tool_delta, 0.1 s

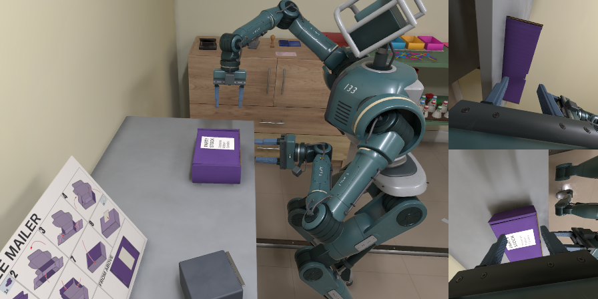R 23 568 1193, -2 98 -17, 100 1 -1, 69. L 126 675 1055, -97 9 21, -9 -100 1, 60. Base. Camera 739, 1 54 84, 100 -1 0

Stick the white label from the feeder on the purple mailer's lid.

R510497493500500500501 L499500501500500500500 B500500500
